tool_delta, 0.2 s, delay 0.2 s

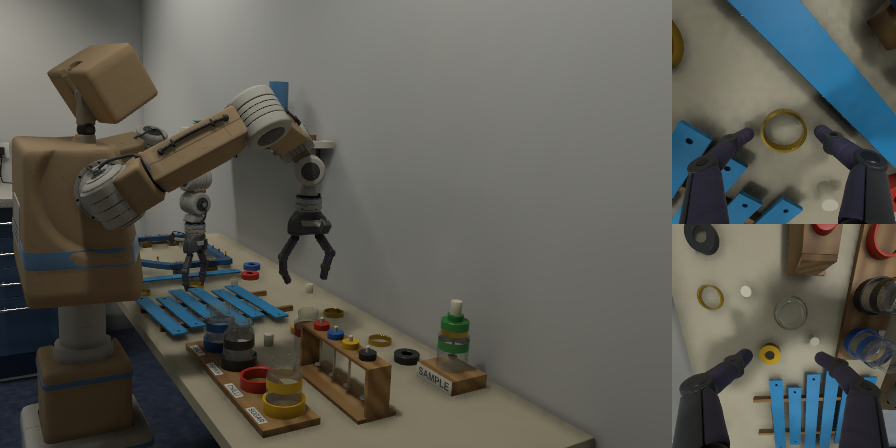R -52 365 1344, 0 100 0, -87 0 -49, 72, tips 0 -45 146, 0 44 147. L -390 512 1756, 0 100 0, 26 0 96, 70, tips 0 43 146, 0 -43 146. Base. Camera 527, 1 18 98, 100 -4 0

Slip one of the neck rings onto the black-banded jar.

R500500500500500500499t500500500i500501500 L500500500500500500475t500487500i500512500
